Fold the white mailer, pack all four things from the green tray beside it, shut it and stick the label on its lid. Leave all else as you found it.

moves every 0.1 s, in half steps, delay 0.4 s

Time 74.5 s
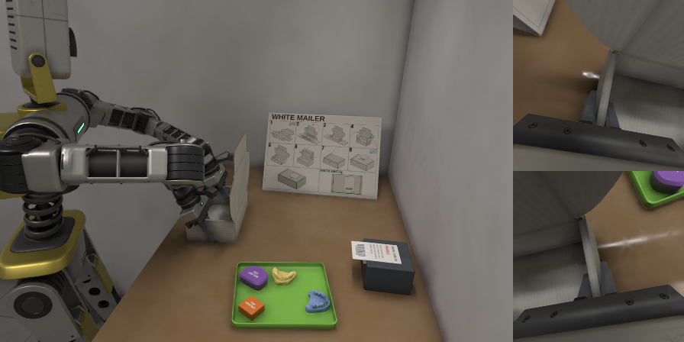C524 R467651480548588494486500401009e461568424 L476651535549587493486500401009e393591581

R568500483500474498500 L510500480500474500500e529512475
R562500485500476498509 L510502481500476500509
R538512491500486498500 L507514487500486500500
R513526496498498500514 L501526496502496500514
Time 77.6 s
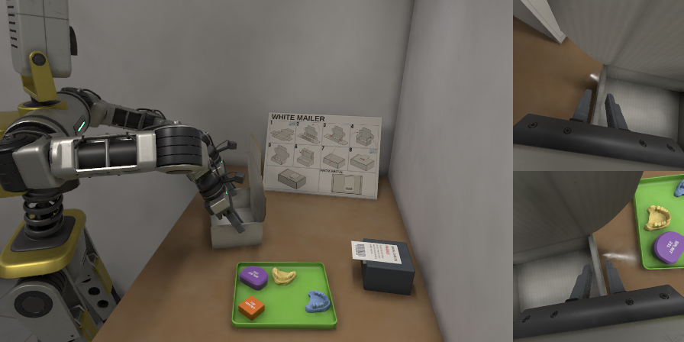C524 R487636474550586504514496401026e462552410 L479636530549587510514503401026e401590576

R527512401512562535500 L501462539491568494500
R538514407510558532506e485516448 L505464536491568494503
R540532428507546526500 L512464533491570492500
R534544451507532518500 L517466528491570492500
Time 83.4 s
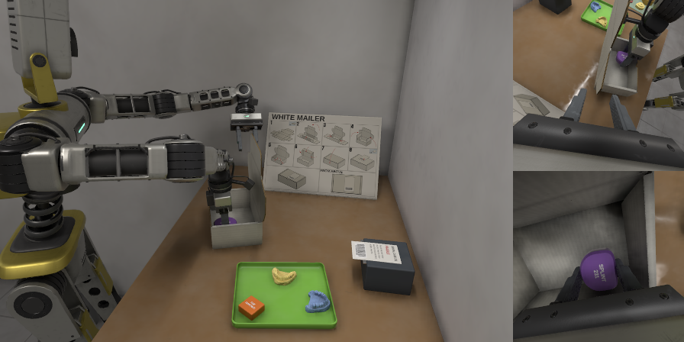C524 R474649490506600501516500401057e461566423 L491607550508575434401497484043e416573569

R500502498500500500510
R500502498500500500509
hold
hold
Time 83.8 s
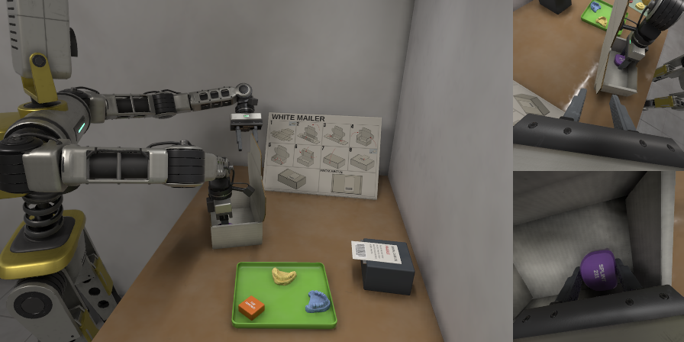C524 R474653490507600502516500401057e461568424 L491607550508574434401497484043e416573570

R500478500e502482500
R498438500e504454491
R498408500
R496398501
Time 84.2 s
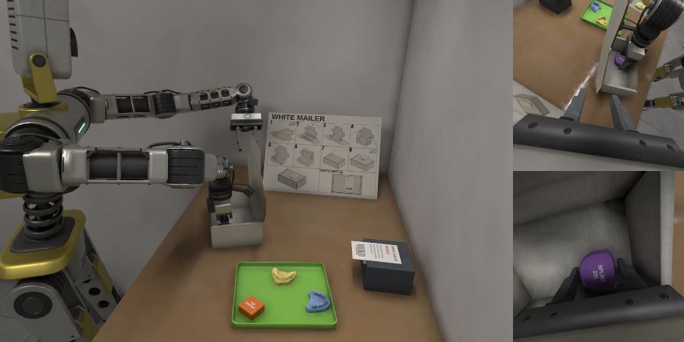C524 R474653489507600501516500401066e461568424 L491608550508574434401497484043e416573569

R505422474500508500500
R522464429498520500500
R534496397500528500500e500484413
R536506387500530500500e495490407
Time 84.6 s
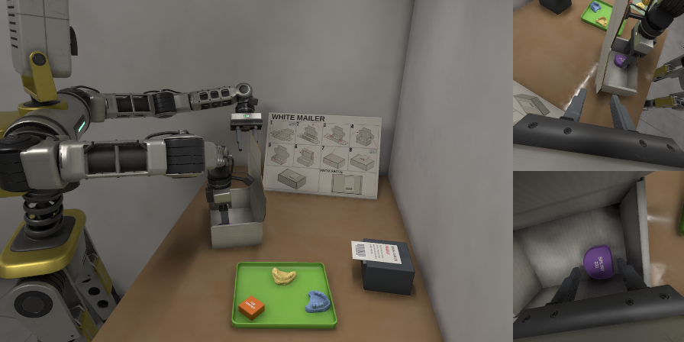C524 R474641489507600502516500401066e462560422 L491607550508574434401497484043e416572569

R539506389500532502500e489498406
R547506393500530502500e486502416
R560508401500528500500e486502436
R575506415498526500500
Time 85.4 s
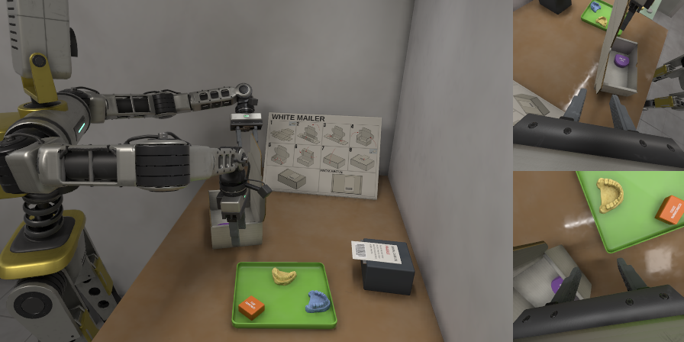C524 R488633453507600499481501402066e459554391 L491607550508574434401497484043e416573570

R545538480
R520520492500502498500
hold
hold
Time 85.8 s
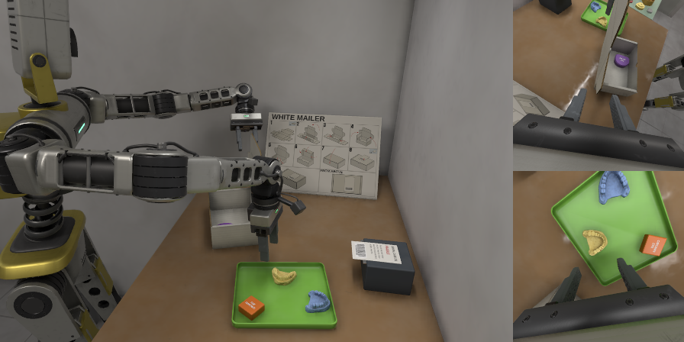C524 R508634440506600498466500406066e459558390 L491607550508575434401497484043e416573570

hold
R500524500500492500500
R500546498500486500500e500516508
R500554500500490500500e502522513
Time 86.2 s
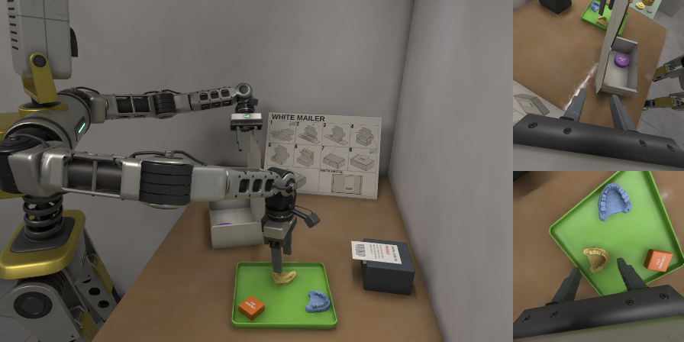C524 R514639437506600498463500407066e460562392 L491607550508575434401497484043e416573570

R500548502
R500538500
R502518500
R500508500
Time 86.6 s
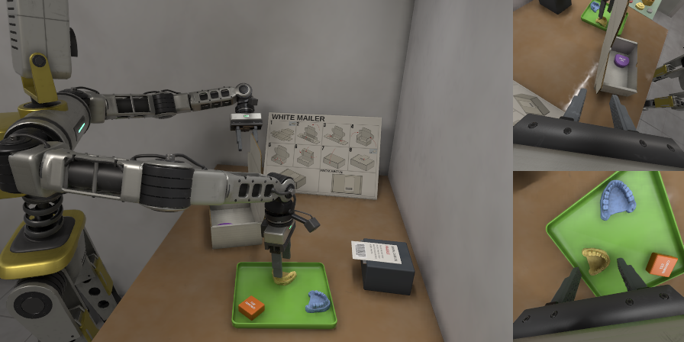C524 R514644437506600498468500405066e460564393 L491607550508574434401497484043e416572569

hold
hold
R500500500500500500495
hold
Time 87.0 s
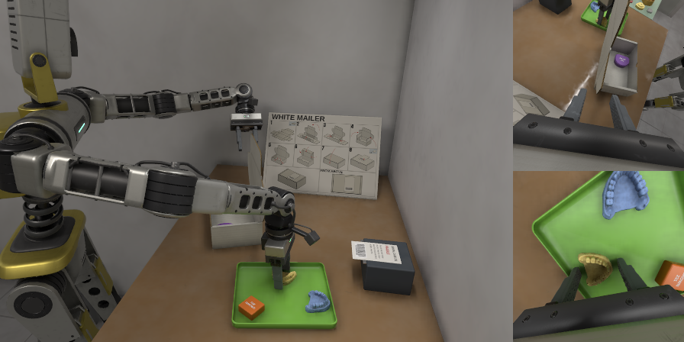C524 R514652437506600498469500405066e460568395 L491607550508574434401497484043e416573569

hold
hold
R500500500500500500478
hold
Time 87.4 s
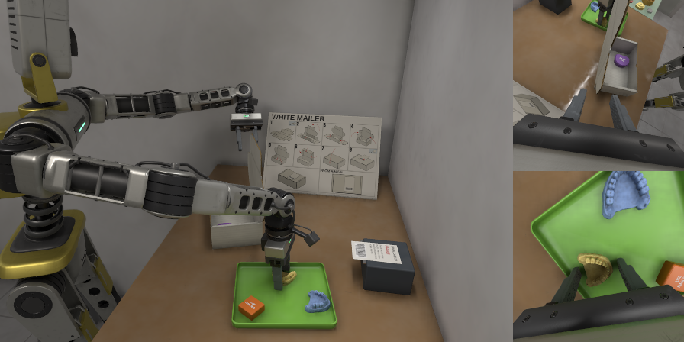C524 R514652437507600498469500405062e460568395 L491607550508574434401497484043e416573569

hold
hold
R500498500
R500488500
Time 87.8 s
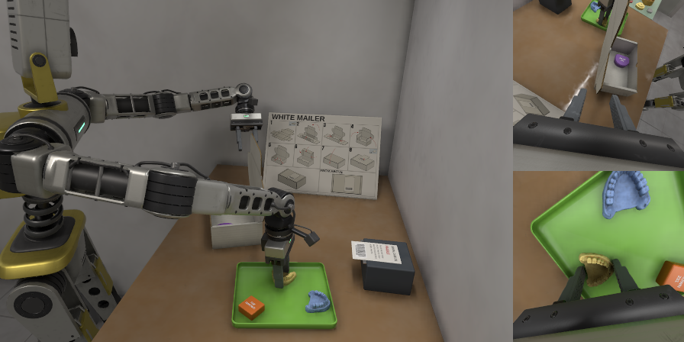C524 R514652437507600498469500405050e460568395 L491607550508574434401497484043e416573569

R500472500
R500448500
R498434500
R500452500
R500482500
hold
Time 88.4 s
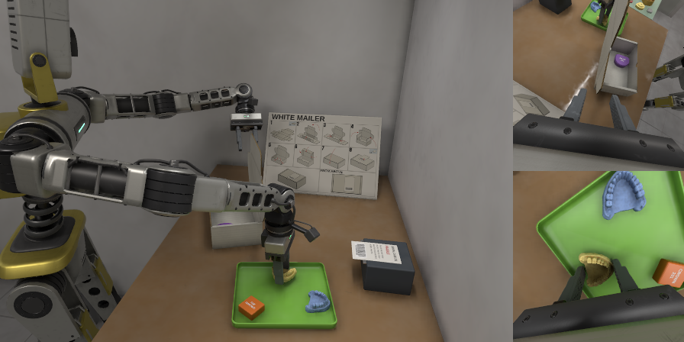C524 R514648437507600498469500405050e460567395 L491608550508574434401497484043e416573569

hold
R482464509500498500500e496472489 Le500500500
R457432520500494500500e492454476
R423442538500490500500e490454476
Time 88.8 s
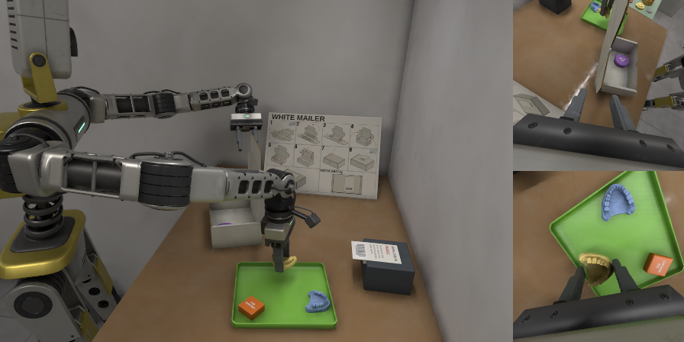C524 R514640437507600498469500405050e460562392 L491608550508574434401497484043e416573569

R396476555500488500500
R392496573500486500500
R404500589500484502500
R424506608500480502500e518496575
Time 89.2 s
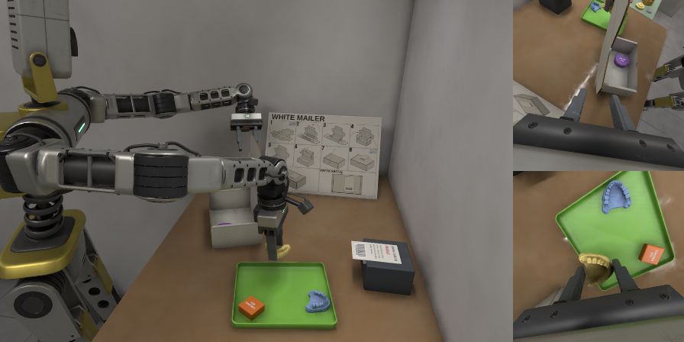C524 R508631440507600498472500404050e459557390 L491607550508574434401497484043e416572569

R446508622500478500500
R461508629500478500500
R465510632502478500500
R467510630502478500500e494516615
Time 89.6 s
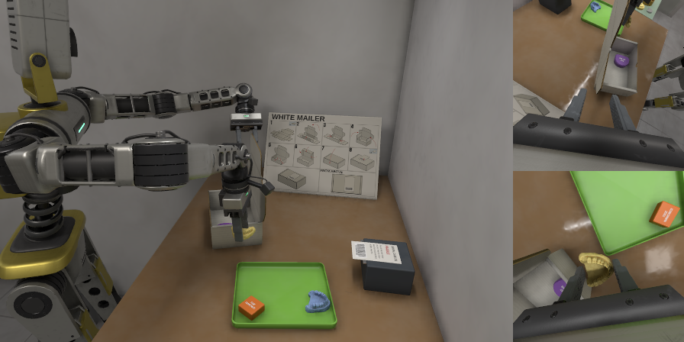C524 R486630457507600499483500401050e459553391 L491607550508575434401497484043e416573569

R467508630500478500500e483516621
R467508630500478500500e472526623
R470514623502478498500e464530613
R483544576502486498500e470538572
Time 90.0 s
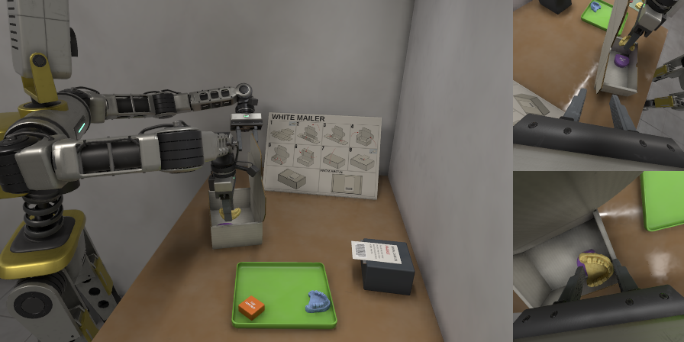C524 R477632485507600500500500400050e462555414 L491608550508575434401497484043e416573570

R497572526e483546533
R504580499
R505566497
R502544498
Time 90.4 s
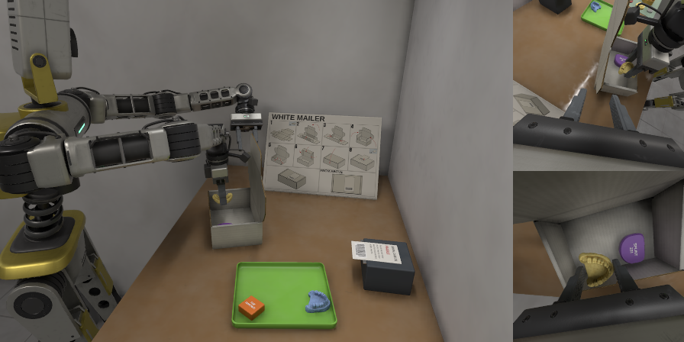C524 R471635512507600501515500401050e456560440 L491607550508574434401497484043e416573570

R500526500
hold
hold
R502500500
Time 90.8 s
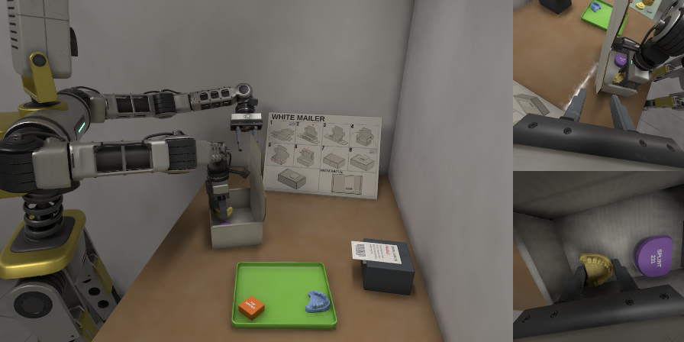C524 R471651513507600501516500401050e453570445 L491608550508575434401497484043e416572569

hold
hold
R500502500500500500510
R500502500500500500509
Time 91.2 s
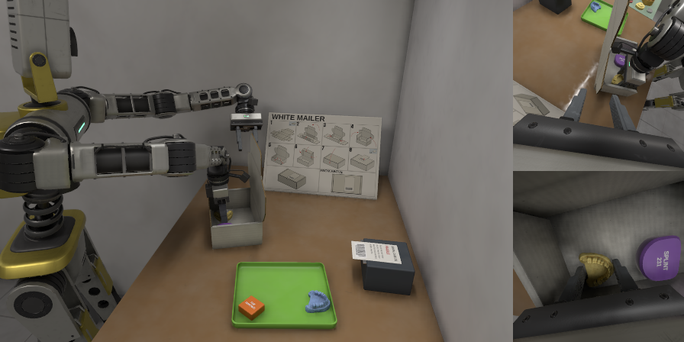C524 R471653513507600501516500401050e453572446 L491608550508574434401497484043e416572569

hold
hold
R500492498
R498458498
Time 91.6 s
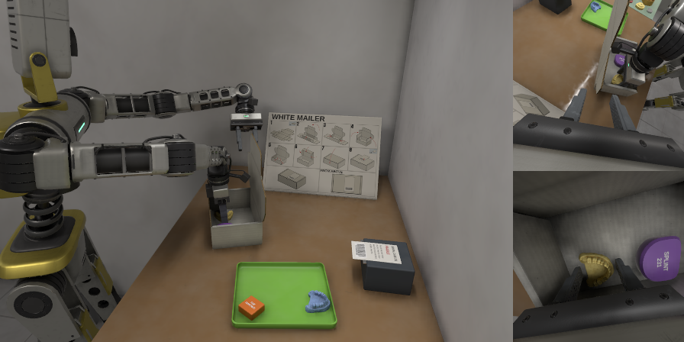C524 R471653513507600501516500401060e452572446 L491607550508574434401497484043e416572569

R498422500e513448486
R496402501e512436490
R498404491500500500503
R512440447
R527482399501498496500
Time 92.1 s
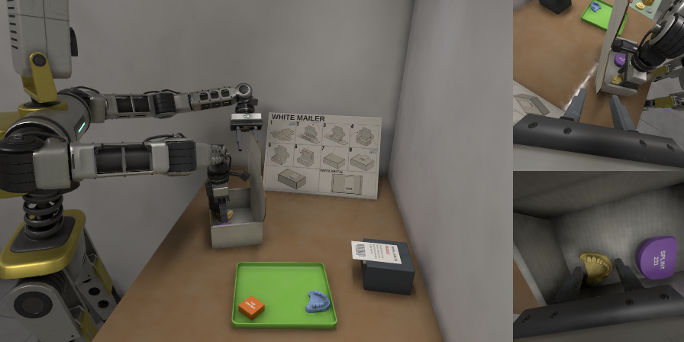C524 R471649512507600501516500401059e453570445 L491608550508574434401497484043e416572569

R534504376e531476382
R534504376501498496505
R532504376499498494500
R532506376499496494500
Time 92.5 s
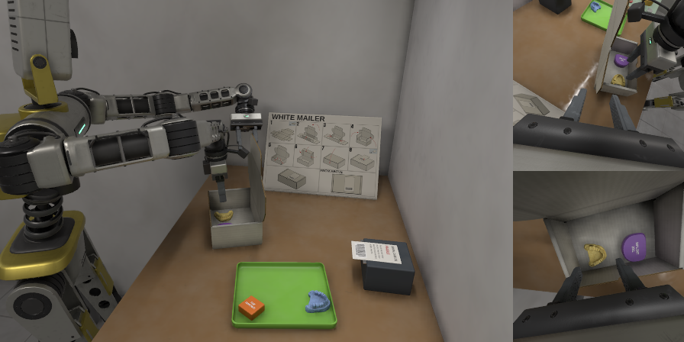C524 R471631508508600502516500401062e457558438 L491607550508574434401497484043e416573570

R536504377501496496500e490488390
R539504379501498496504
R552502386501498494500
R567504393499498496500
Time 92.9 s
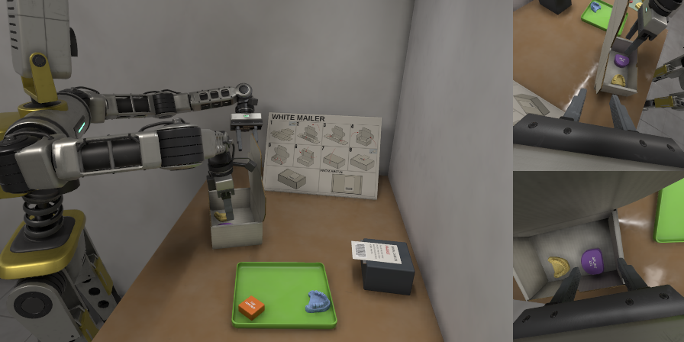C524 R479632481512599503518500402067e462554412 L491608550508574434401497484043e416573569

R583504404499498496500e480504445
R594504414501498496504
R602500422501498496500
R604502424499500496500
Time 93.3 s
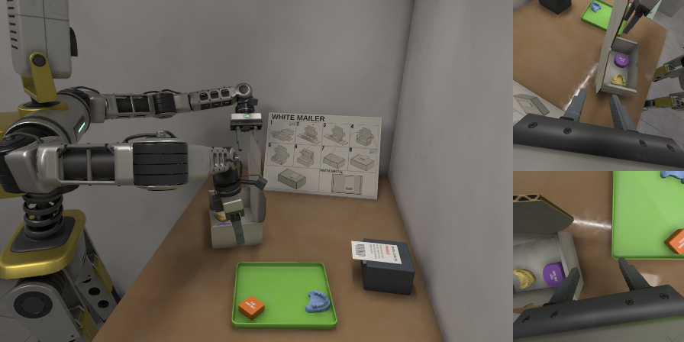C524 R488632455516599504520501402071e458553389 L491607550508574434401497484043e416573569

R604502424499498496500
R599506427501498496503
R583524440501498496500
R564538455
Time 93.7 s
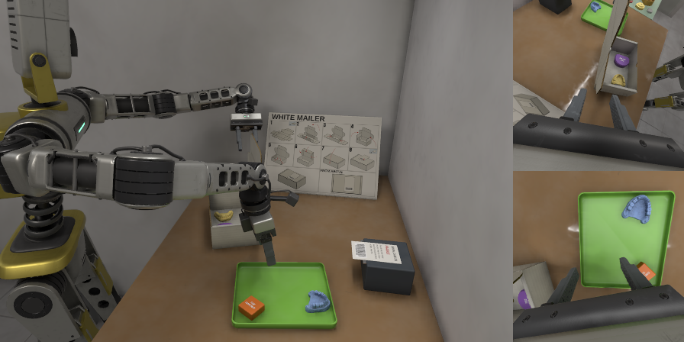C524 R507633436518598505522501402075e455555380 L491608550508574434401497484043e416573570

R535528478
R511510494
Re500490502
R500500500500500498500
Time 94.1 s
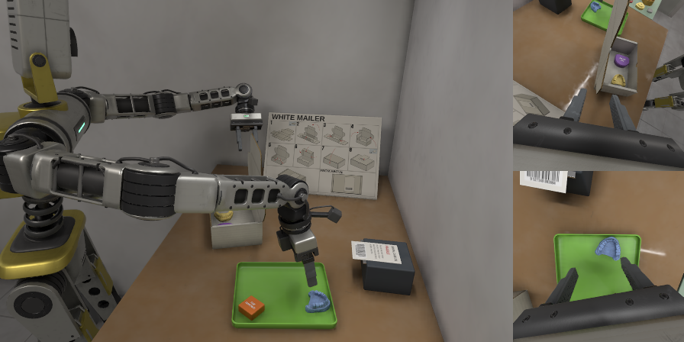C524 R528635420521598505522501403078e457562383 L491607550508575434401497484043e416573570

hold
hold
R500522500
R498546498500498500500
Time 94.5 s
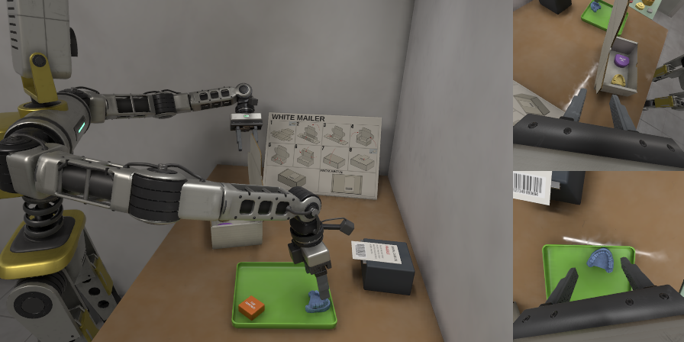C524 R532639417521598505523500403078e458564386 L491607550508575434401497484043e416573570

R498556498
R500550500
R500534502
R500518500
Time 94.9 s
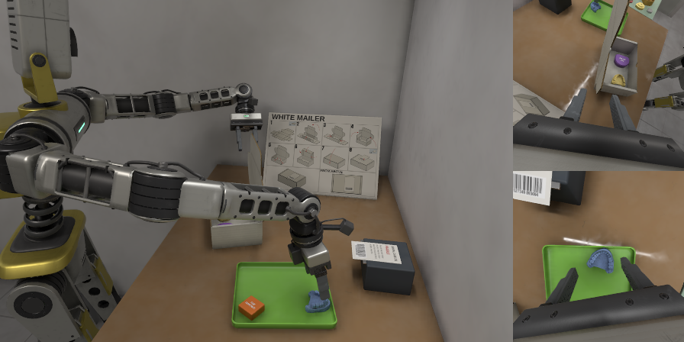C524 R533641417522597506523500403078e458565386 L491607550508574434401497484043e416573569

R500508500
hold
hold
R500500500500500500496
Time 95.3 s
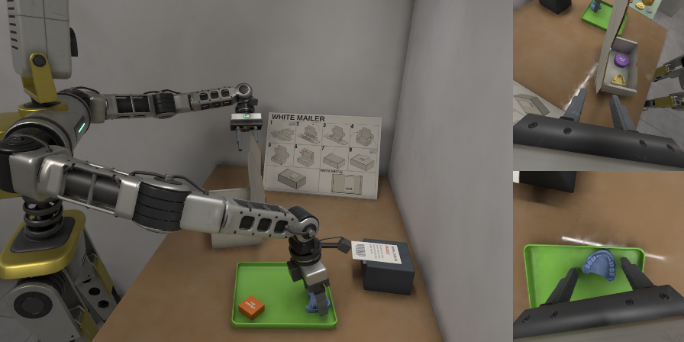C524 R532651417522597506524500403078e458571389 L491608550508574434401497484043e416573569

hold
R500500500500500500476
hold
hold
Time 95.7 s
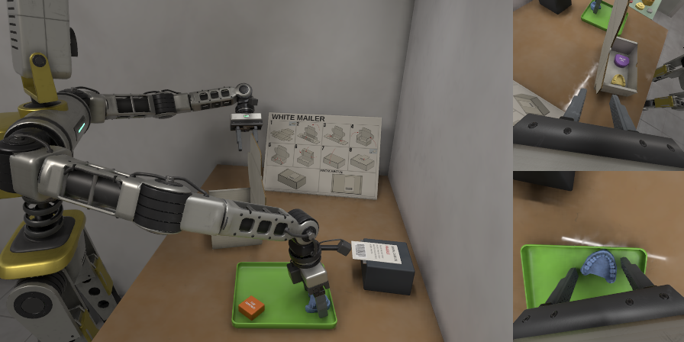C524 R532652417522597506524500403078e458572389 L491607550508574434401497484043e416573569

hold
R500504500
R500494500498500500500
R500480500
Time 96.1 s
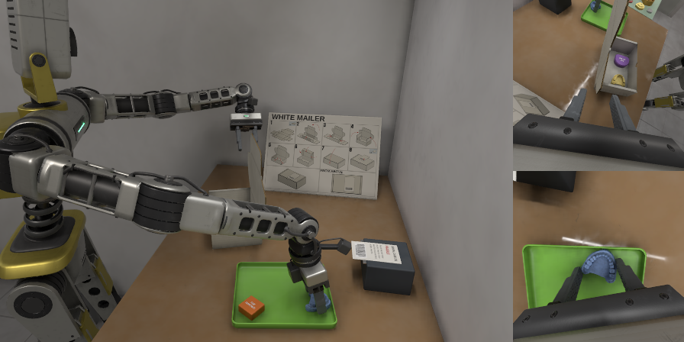C524 R532651417522597506524501403061e458571389 L491607550508574434401497484043e416573569

R500454500
R500438500
R500452500
hold
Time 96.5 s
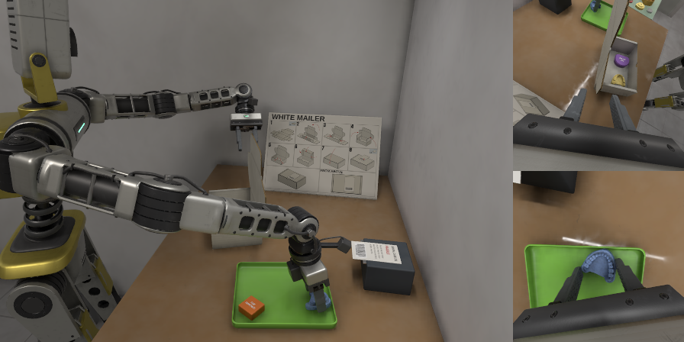C524 R533649417522597506524501403053e458571388 L491607550508574434401497484043e416573569

hold
R502502502500502500526
R504510509499506504500
R512522514499512508500
